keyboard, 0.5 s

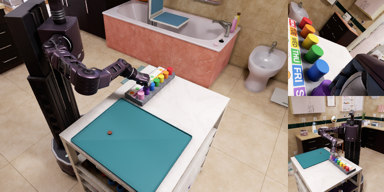R 21 741 894, 21 98 3, 97 -21 12, 0, tips 18 37 68, 14 41 105, 5 37 62, -8 34 55, -19 33 50. Base. Camera 823, 1 67 74, 100 -1 0

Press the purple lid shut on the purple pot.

> a3 r26 s3
